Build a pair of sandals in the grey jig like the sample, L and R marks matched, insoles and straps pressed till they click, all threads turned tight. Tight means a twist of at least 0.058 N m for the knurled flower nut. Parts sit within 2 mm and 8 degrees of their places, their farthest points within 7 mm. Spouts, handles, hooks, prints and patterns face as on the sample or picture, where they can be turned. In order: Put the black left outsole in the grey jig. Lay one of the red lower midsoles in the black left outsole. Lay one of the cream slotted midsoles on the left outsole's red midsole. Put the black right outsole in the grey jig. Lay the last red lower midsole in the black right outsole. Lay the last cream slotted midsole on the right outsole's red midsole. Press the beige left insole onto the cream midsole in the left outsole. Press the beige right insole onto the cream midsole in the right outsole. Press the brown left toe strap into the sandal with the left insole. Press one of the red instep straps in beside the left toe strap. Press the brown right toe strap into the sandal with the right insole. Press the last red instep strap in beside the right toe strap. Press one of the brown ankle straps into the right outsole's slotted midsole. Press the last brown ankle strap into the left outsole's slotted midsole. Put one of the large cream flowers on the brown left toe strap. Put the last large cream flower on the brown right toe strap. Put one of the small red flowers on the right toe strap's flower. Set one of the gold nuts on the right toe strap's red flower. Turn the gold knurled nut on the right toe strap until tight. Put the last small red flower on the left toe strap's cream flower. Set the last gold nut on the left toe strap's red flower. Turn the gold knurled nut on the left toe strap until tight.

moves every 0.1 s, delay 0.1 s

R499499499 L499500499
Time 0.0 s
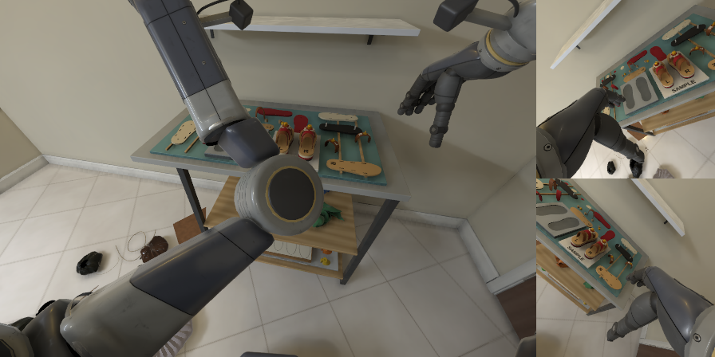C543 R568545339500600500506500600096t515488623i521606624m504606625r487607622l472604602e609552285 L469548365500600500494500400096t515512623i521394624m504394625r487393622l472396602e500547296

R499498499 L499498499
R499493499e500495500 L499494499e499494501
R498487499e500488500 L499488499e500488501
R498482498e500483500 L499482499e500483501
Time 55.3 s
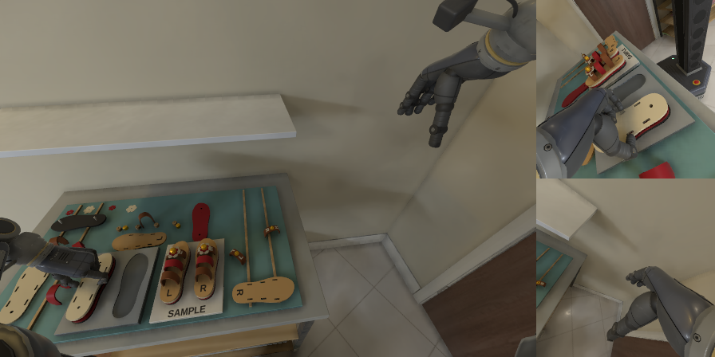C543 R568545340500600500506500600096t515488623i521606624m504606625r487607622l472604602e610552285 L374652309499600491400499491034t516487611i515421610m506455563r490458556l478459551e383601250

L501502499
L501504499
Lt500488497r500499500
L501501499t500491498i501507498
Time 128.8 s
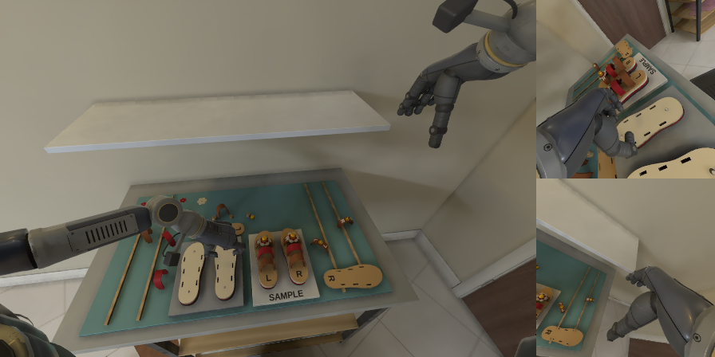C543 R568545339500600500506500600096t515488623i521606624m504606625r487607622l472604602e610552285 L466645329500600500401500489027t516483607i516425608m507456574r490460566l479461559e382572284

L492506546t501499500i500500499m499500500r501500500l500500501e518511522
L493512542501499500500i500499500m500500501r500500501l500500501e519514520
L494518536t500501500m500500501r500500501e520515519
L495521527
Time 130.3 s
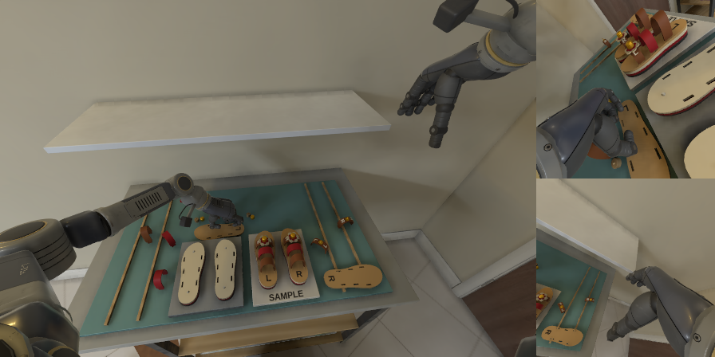C543 R568545339500600500506500600096t515488623i521606624m504606625r487607622l472604602e610552285 L461657359500600500401500488025t516480606i516425607m506456574r490460566l479461560e396584297

L499505499
L500508499
L501510499499500500500
L500508499
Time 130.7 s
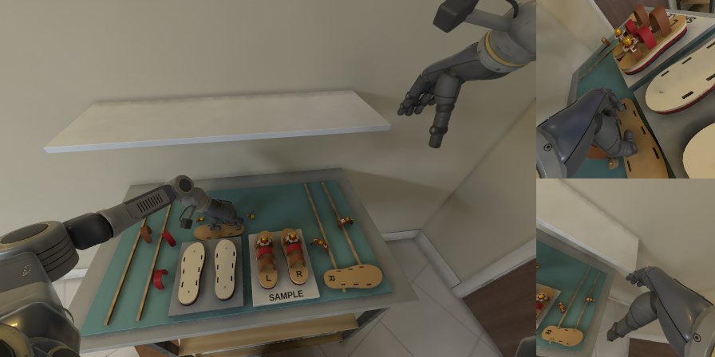C543 R568545339500600500506500600096t515488623i521606624m504606625r487607622l472604602e610552285 L461660359500600500401500488025t516480606i516425607m506456574r490460566l479461560e396585297

L500504499
hold
hold
hold
hold
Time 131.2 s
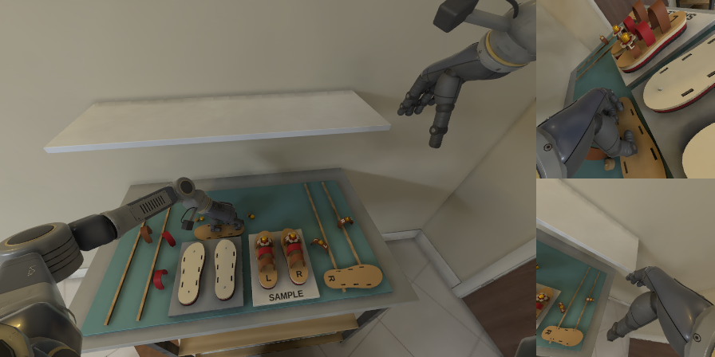C543 R568545339500600500506500600096t515488623i521606624m504606625r487607622l472604602e610552285 L461662359500600499401500488025t516480606i516425607m506456574r490460566l479461560e397587297

L500501499
L501503499
L503503499
L506502500
L511502501
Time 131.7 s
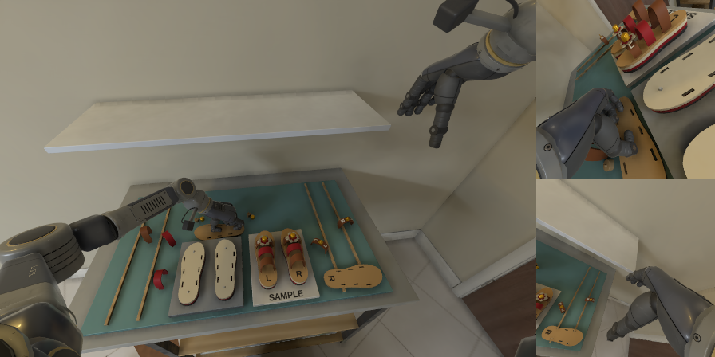C543 R568545339500600500506500600096t515488623i521606624m504606625r487607622l472604602e610552285 L462662359500600500401500488024t516480606i517426607m506456574r490460566l479461560e398587297

L514502501i499499502
L516502501t500501501
L516502501i499498502
L516502500
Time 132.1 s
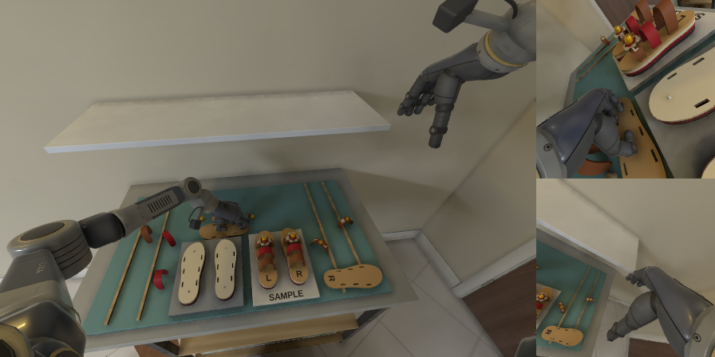C543 R568545339500600500506500600096t515488623i521606624m504606625r487607622l472604602e610552285 L467662360500600499401500488024t516481606i517427607m506456574r490460566l479461560e401587300

L516502500i499496502
L517502501
L516502501i499496502
L516502501i499496502
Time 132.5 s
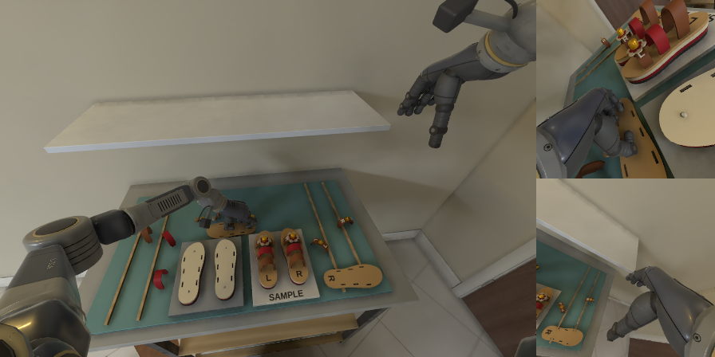C543 R568545339500600500506500600096t515488623i521606624m504606625r487607622l472604602e610552285 L474662361500600500401500488025t516481606i517427607m506456574r490460566l479461560e404588302

L516501501
L515501500i499496502
L512502500
L508502500
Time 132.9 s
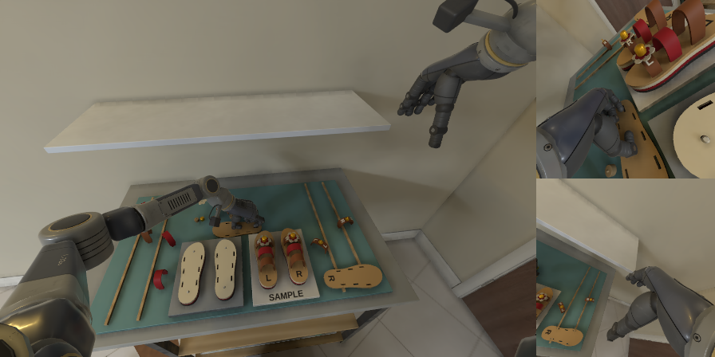C543 R568545339500600500506500600096t515488623i521606624m504606625r487607622l472604602e609552285 L480662362500600499401500488025t516481607i516426608m506456574r490460566l479461560e408588305

L505502499
Lt500499499
hold
hold
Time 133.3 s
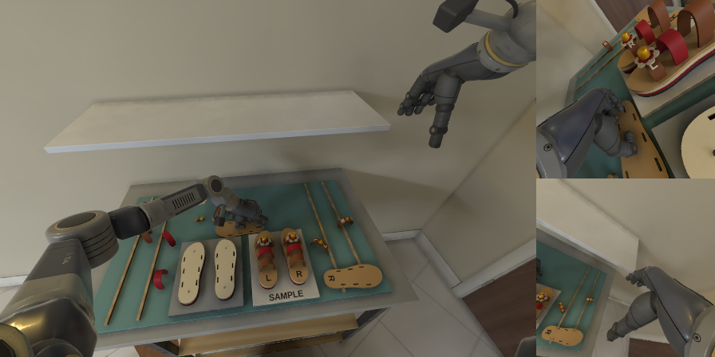C543 R568545339500600500506500600096t515488623i521606624m504606625r487607622l472604602e610552285 L483662362500600500401500488025t516481606i516425608m506456574r490460566l479461560e410588306

hold
L501502499
L504502499
L506503499
L506503499
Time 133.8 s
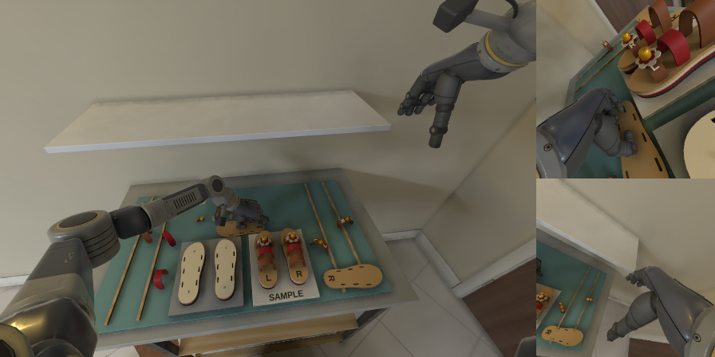C543 R568545339500600500506500600096t515488623i521606624m504606625r487607622l472604602e610552285 L484662362501600500401501488025t516480606i516426608m506456574r490460566l479461560e410589306

L505502499
hold
hold
hold
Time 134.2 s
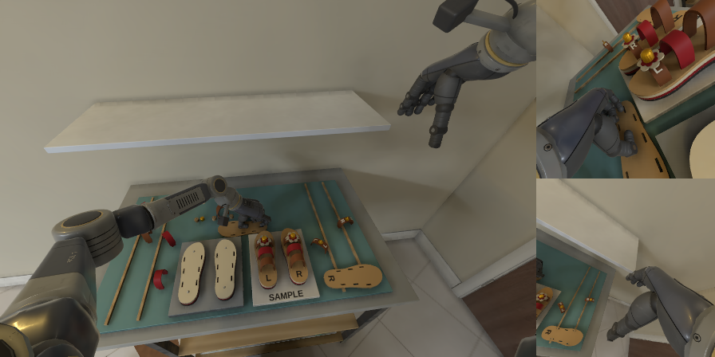C543 R568545339500600500506500600096t515488623i521606624m504606625r487607622l472604602e609552285 L485662363501600500401501488024t516480606i516426607m506456574r490460566l479461560e411589306

L500499498i499496502
L500494498t500505502i499491502
L500488498500498501500t499510510i499483511
L499484499500495500500t499510510i499489510e493488501
L498483498500492500500t499506507i500498506
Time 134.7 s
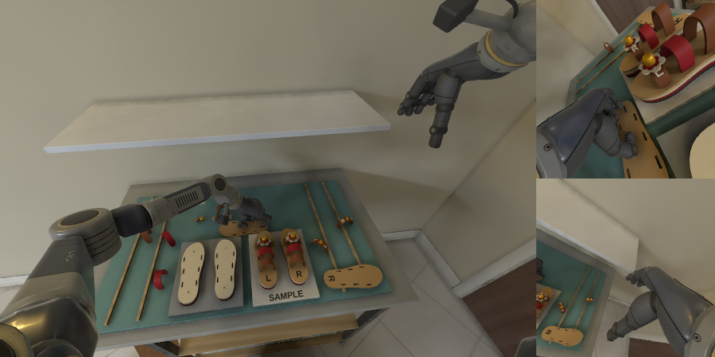C543 R568545339500600500506500600096t515488623i521606624m504606625r487607622l472604602e609552285 L485660362500600499401500487034t516485610i515415613m506456574r490460566l479461560e410587306

L497484498500489500500i500504501
L496487499500485500500t500501502
L496490499500483500500t500501501i500502500
L497493498500482501500
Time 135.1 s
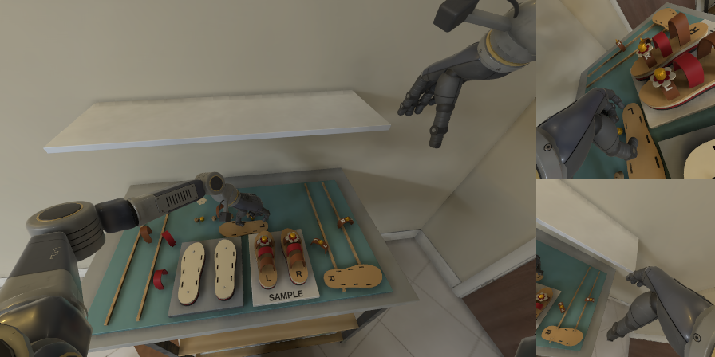C543 R568545339500600500506500600096t515488623i521606624m504606625r487607622l472604602e609552285 L484653362500600499404500471042t515491617i515413619m506456574r490460566l479461560e405581306

L496494498500482501500e494477502
L496495498500482500500
L496497498500481500500
L497499498500481500500
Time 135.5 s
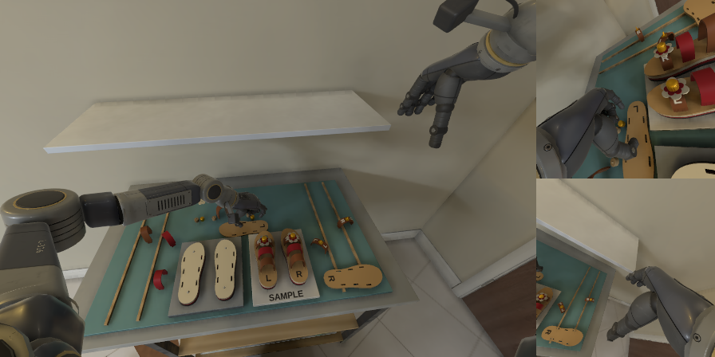C543 R568545339500600500506500600096t515488623i521606624m504606625r487607622l472604602e609552285 L483651362499600499416499447042t515492618i515414619m506456574r490460566l479461560e402572306

L497499498500482500500
L497499498500482500500e503491503
L497499498500482500500
L497500498500481500500e501507500
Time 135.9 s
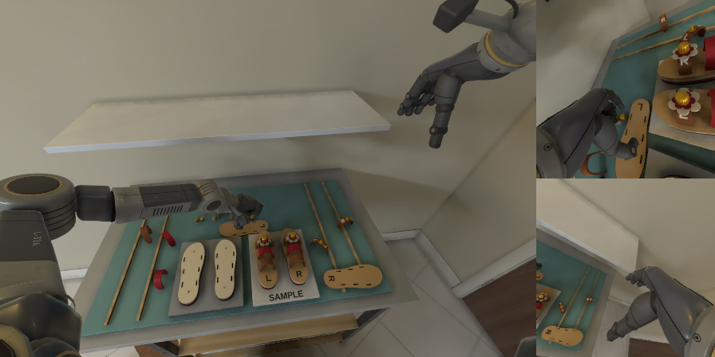C543 R568545339500600500506500600096t515488623i521606624m504606625r487607622l472604602e609552285 L481651361499600499433499426042t515492618i515414619m506456574r490460566l479461560e402565307

L496500498500481500500
L496500499500482500500
L496500499500482500500
L496500499500481500500
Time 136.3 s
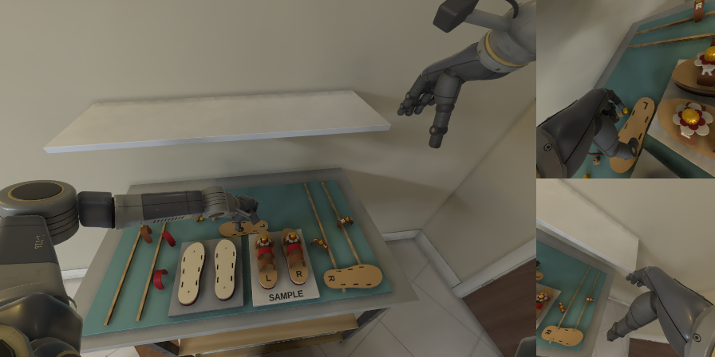C543 R568545339500600500506500600096t515488623i521606624m504606625r487607622l472604602e609552285 L480651361499600499456499410042t515492618i515414619m506456574r490460566l479461560e402570306

L497500498501481500500e506510502
L496501498501482500500
L496502498500483500500
L497503498500483500500
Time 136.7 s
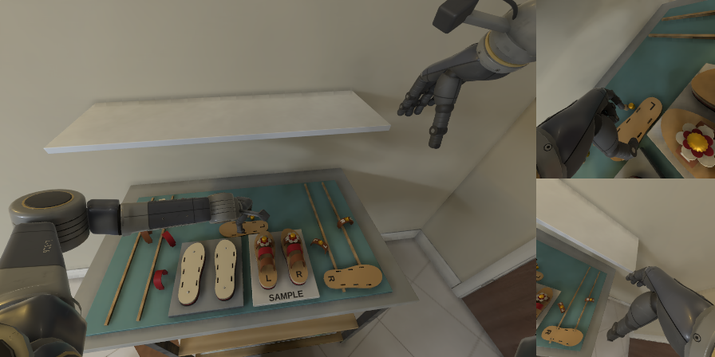C543 R568546339500600500506500600096t515488623i521606624m504606625r487607622l472604602e609552285 L478651361500600500482500402042t515492618i515414619m506456574r490460566l479461560e404575306

L497504498500484501500
L497505498500487500500
L498506499500490500500e508505504
L498506499500494500500
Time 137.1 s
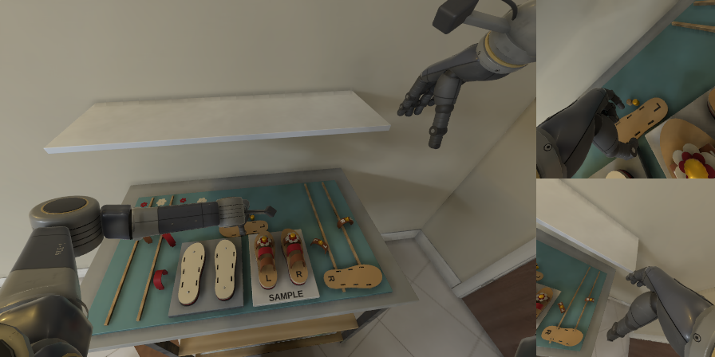C543 R568546339500600500506500600096t515488623i521606624m504606625r487607622l472604602e609552285 L477653360500600500505500400042t515492618i515414619m506456574r490460566l479461560e407580307

L499505499500497500500
hold
hold
hold
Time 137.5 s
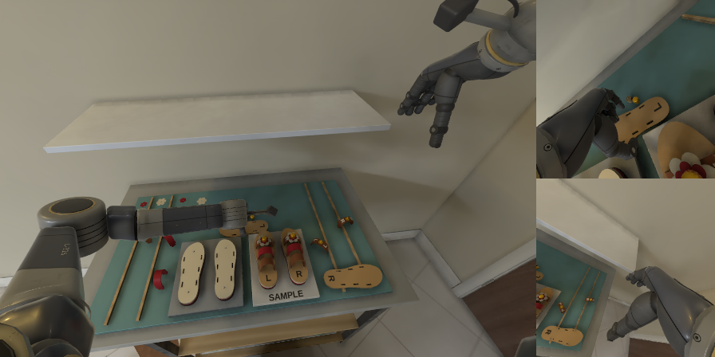C543 R568545339500600500506500600096t515488623i521606624m504606625r487607622l472604602e609552285 L477655360500600499512499401042t515492618i515414619m506456574r490460566l479461560e408581308

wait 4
L500503500
L500507500
L500511500
L499512500501501500500
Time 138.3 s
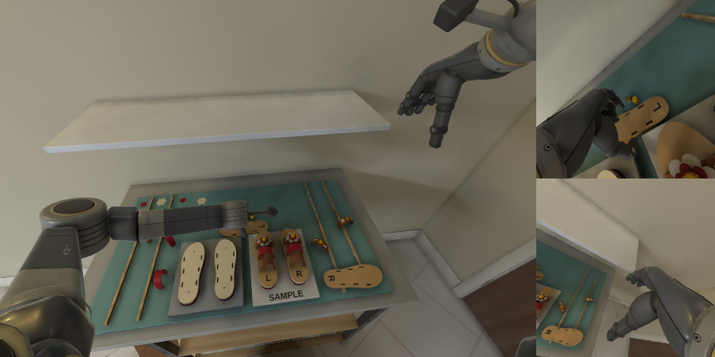C543 R568545339500600500506500600096t515488623i521606624m504606625r487607622l472604602e609552285 L477657361500600499511499401042t515492618i515414619m506456574r490460566l479461560e409582308

L499508500
L499505500t500498497i500504494
L500504499t500495492i500505492
L500504498i500504492
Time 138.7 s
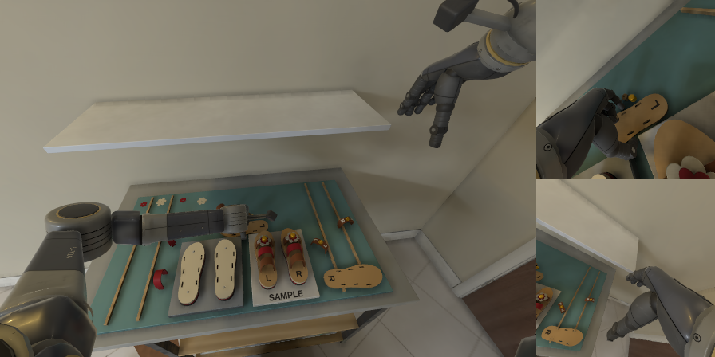C543 R568545339500600500506500600096t515488623i521606624m504606625r487607622l472604602e609552285 L477661361500600500511500401040t515492617i515416617m506456574r490460566l479461560e409584307

L500504499t501495493i501504494
L500504499t501495496i501505497
Lt500499501i500502500l500500499
L499501499t499496502i500506501m500500498r500500498l500500498
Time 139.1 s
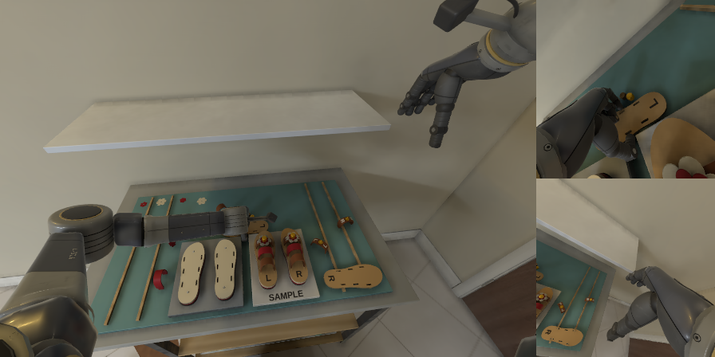C543 R568545339500600500506500600096t515488623i521606624m504606625r487607622l472604602e609552285 L477662361500600500510500401033t516486608i515420609m506456574r490460566l479461560e410585307

L499500499i501507500m500500497r500500497l501500497
L499500499t500495499i501506498m500500497r500500497
Lm500500497r500499498l501499498
hold
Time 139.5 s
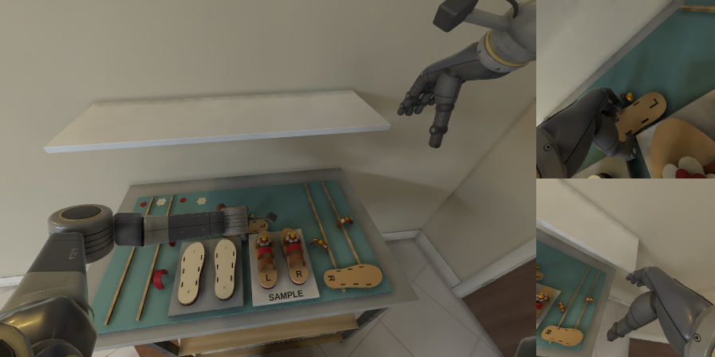C543 R568545339500600500506500600096t515488623i521606624m504606625r487607622l472604602e609552285 L477662361500600500511500401033t516486610i515420610m506456572r490460563l479461557e410585307

Li501506498m500500498r500499498l500499498
hold
Lt500493499i501508498m500500498r500499498l500500498
hold
L499499499t500491499i501509498m500500498r500499498l500500498
L499498499e502496502
L500496499t500490498i502510497m500499498r500499498l500499499e501498501
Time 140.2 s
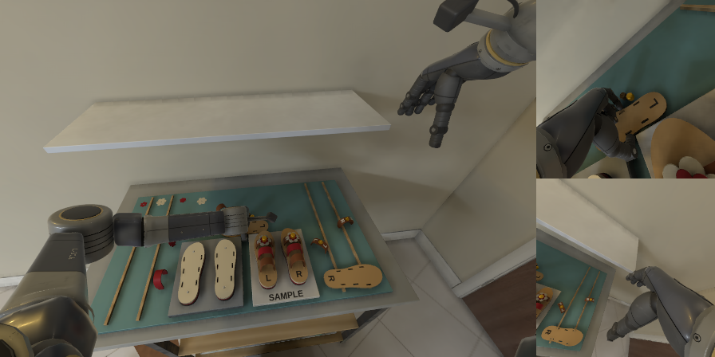C543 R568545339500600500506500600096t515488623i521606624m504606625r487607622l472604602e609552285 L477662361500600500511500401033t516486609i516420609m506456567r490458560l479460554e410585307

Le500514494
Lt500488498i502512497m500499498r499499498l500499499e498530485
Le500536480
Lm500500498r500500498l500499499e504536479
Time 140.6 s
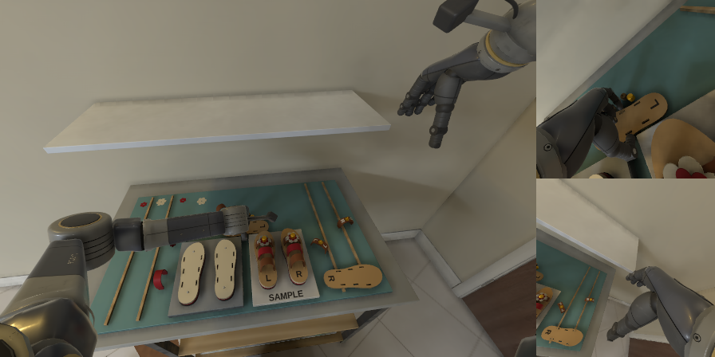C543 R568545339500600500506500600096t515488623i521606624m504606625r487607622l472604602e609552285 L477661361500600500511500401034t516486609i516420609m506455565r490457558l478459553e409590304

Le507535479
Le510534478
Le513533478
Le516530479
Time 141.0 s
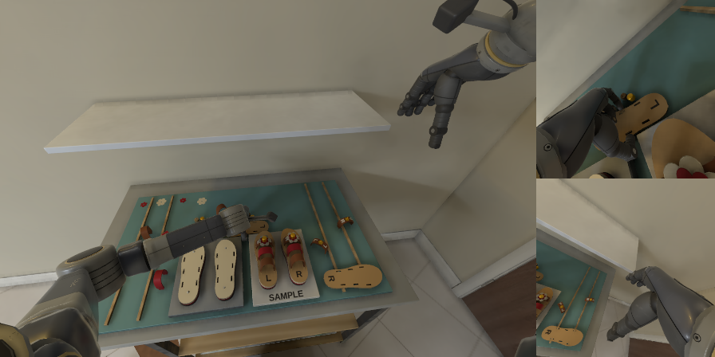C543 R568546339500600500506500600096t515488623i521606624m504606625r487607622l472604602e609552285 L477662361500600500510500401034t516487610i516420609m506455563r490457556l478458551e411606294

Le518528479
Le520525480
L500499499e522523481
L499495499e517516486
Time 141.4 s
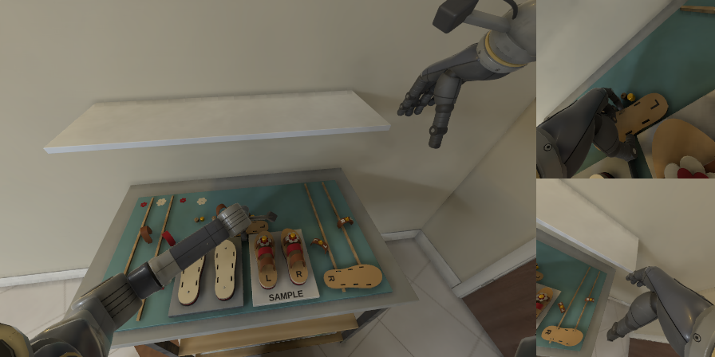C543 R568545339500600500506500600096t515488623i521606624m504606625r487607622l472604602e609552285 L477662361500600500511500401034t516487610i516420609m506455563r490457556l478458551e418618285

L498487497500501500500e507506495
L496477495500504500500
L493467493500507500500
L490462489500511500500
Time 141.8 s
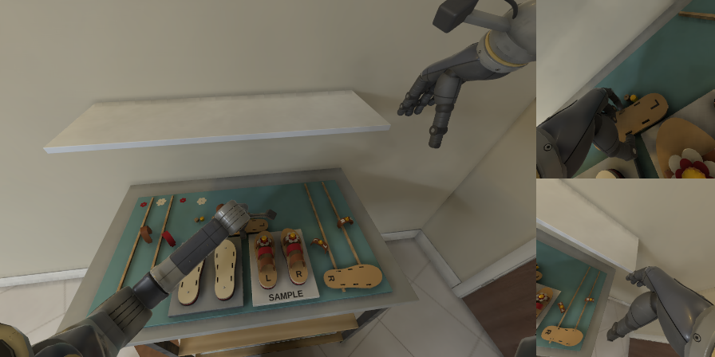C543 R568545339500600500506500600096t515488623i521606624m504606625r487607622l472604602e609552285 L476656360500600500508500400034t516487610i516420609m506455563r490457556l478458551e421622281

L487462485500515500500
L486467483500518500500e479493493
L485475482500518500500e479494490
L485485481500518500500e482498485
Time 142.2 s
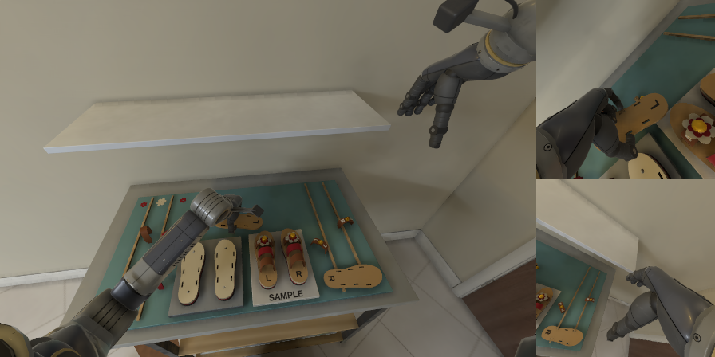C543 R568545339500600500506500600096t515488623i521606624m504606625r487607622l472604602e609552285 L471641355500600500487500401034t516487610i516420609m506455563r490457556l478458551e414620279

L485493481500519500500e484501481
L485499482500519500500
L485503482499519500500
L486505481499519500500
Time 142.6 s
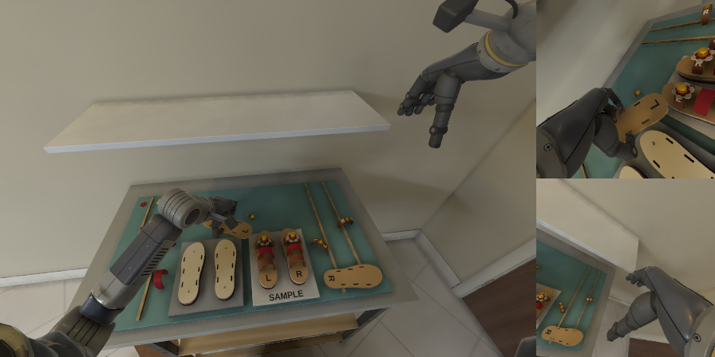C543 R568545339500600500506500600096t515488623i521606624m504606625r487607622l472604602e609552285 L465637347500600501460501408034t516487610i516420609m506455563r490457556l478458551e407620270

L485505482500518500500
L485506482500518500500
L485506482500519500500
L485506482500519500500
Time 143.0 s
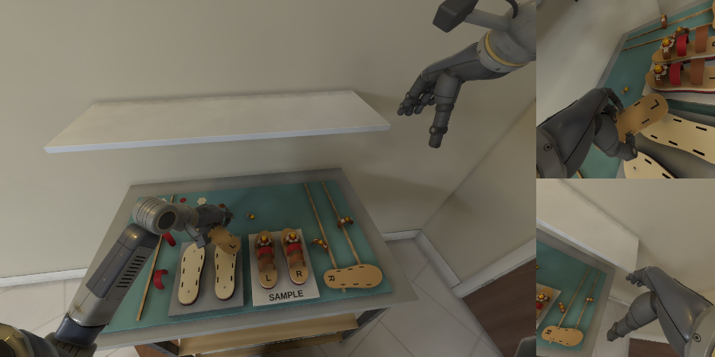C543 R568545339500600500506500600096t515488623i521606624m504606625r487607622l472604602e609552285 L458639340500600501436500423034t516487610i516420609m506455563r490457556l478458551e404621261

L484505482500519500500t501488497i500511497m500500499l500500499e489494487
L485505481499519500500
L485505481499519500500
L485506482500519500500
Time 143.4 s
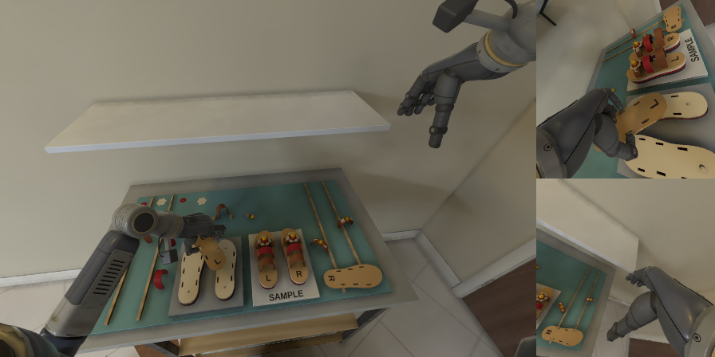C543 R568545339500600500506500600096t515488623i521606624m504606625r487607622l472604602e609552285 L452642332500600500417500444034t516487609i515420609m506455563r490457556l478458551e400619254

L485505482500518500500
L485505482500518500500
L486506483500518500500
L488508485500516500500
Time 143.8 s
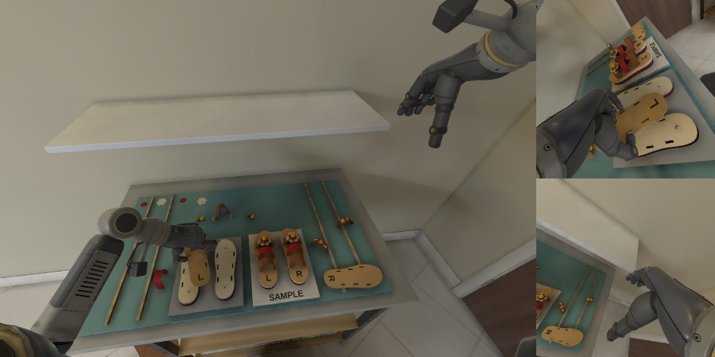C543 R568545339500600500506500600096t515488623i521606624m504606625r487607622l472604602e610552285 L445644324501600501405501469034t516487609i515420609m506455562r490457556l478458551e397618250

L490509488500512501500
L493509491500508501500
L497507495
L500505498499501500500
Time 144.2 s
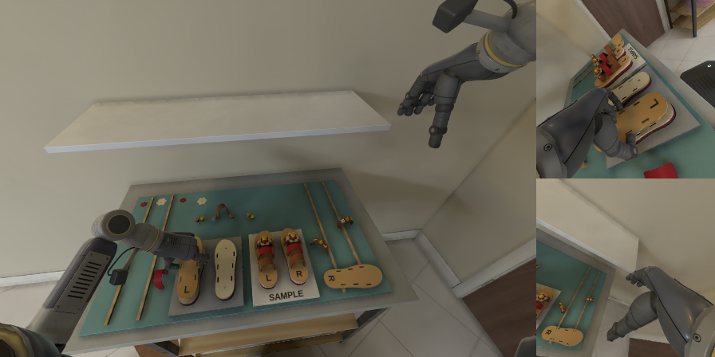C543 R568545340500600500506500600096t515488623i521606624m504606625r487607622l472604602e610552285 L441648319500600501401500487034t516487609i515420609m506455562r490457556l478458551e396617248

L500502499
hold
hold
hold
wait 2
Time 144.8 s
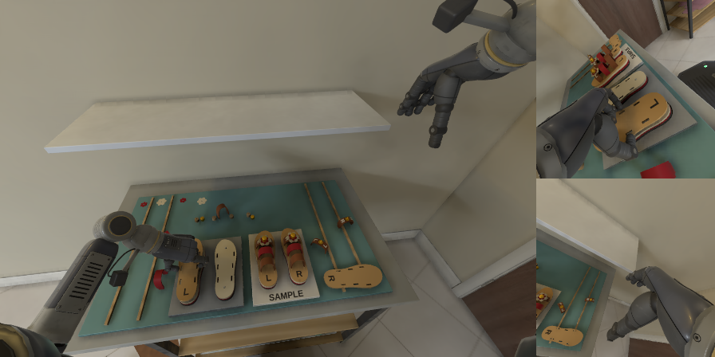C543 R568545340500600500506500600096t515488623i521606624m504606625r487607622l472604602e610552285 L441650319500600500401500488034t516486609i515420609m506455562r490457556l478458551e396617248

L500500499
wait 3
L501501499499502500500
L501503500497503500500
L501504500e495495508
L500505500499500500500e497497503
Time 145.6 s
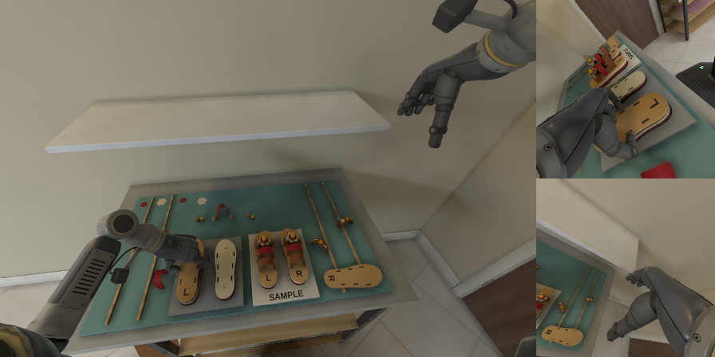C543 R568545340500600500506500600096t515488623i521606624m504606625r487607622l472604602e610552285 L441651319500600497400500491034t516486609i515420609m506455562r490457556l478458551e396616250

L500504499e500500501
L500502498e502501500
L500502498
L500503499
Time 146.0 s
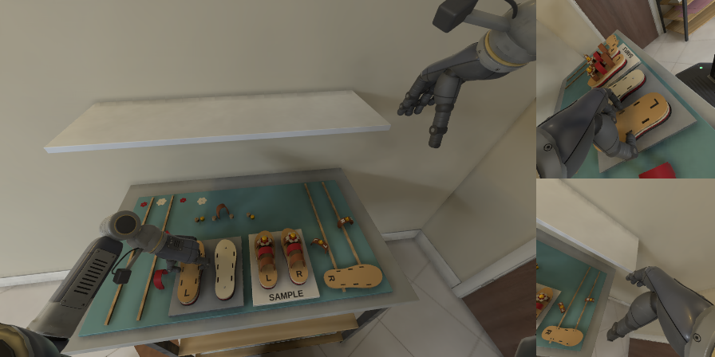C543 R568545339500600500506500600096t515488623i521606624m504606625r487607622l472604602e610552285 L441652319500600497400499491034t516486609i515420609m506455562r490457556l478458551e395616250

hold
hold
L500503499t499486497i502514496m500500501
L500505499t500479494i503520493l501500501
L500507499t500477494i504522493
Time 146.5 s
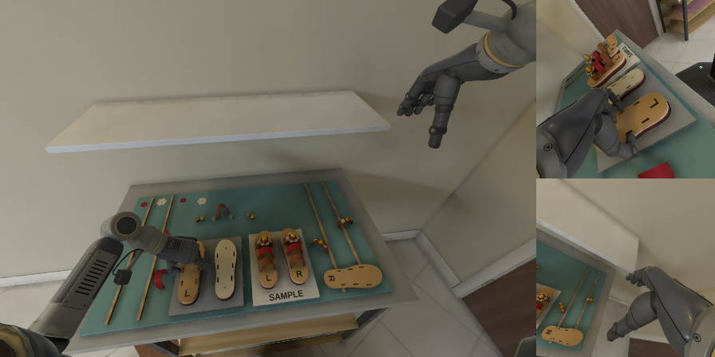C543 R568545340500600500506500600096t515488623i521606624m504606625r487607622l472604602e610552285 L441653319500600497400499490034t516487609i515420609m506455563r490457556l478458551e396616250

L500509499
L500512500t501477495i504522492
L500514499m500500499
hold
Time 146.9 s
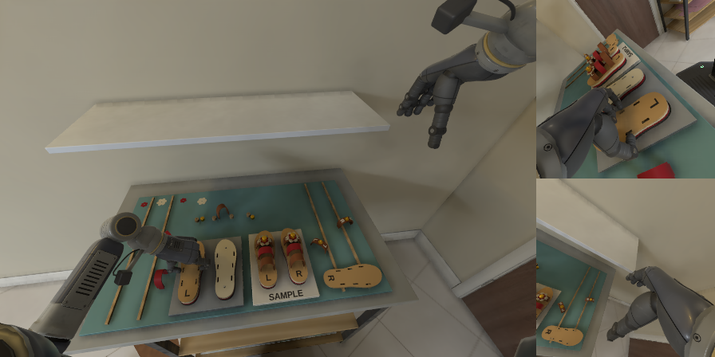C543 R568546340500600500506500600096t515488623i521606624m504606625r487607622l472604602e609553286 L441654320500600497400500490034t517487609i516420608m506455563r490457556l478458551e396617250

hold
L500508499t500482497i502517495
L500505499t500494499i501506499
L500501499t500501501i500499502
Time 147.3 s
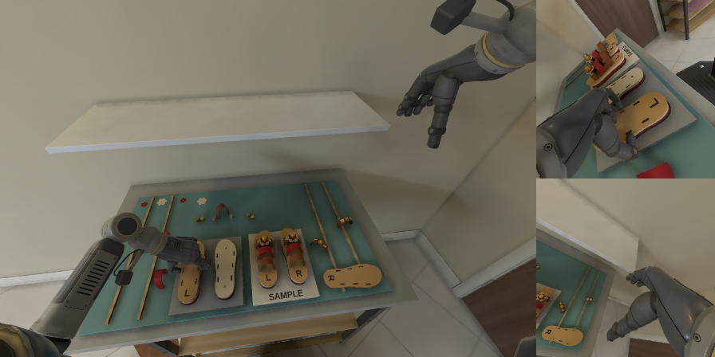C543 R568546340500600500506500600096t515488623i521606624m504606625r487607622l472604602e609553286 L441654320499600497400499490034t517487608i517420608m506455562r490457556l478458551e396617250

L500498499
Lt499503503i499498504
Lt499503504i499497505
Lt499505506i500496506
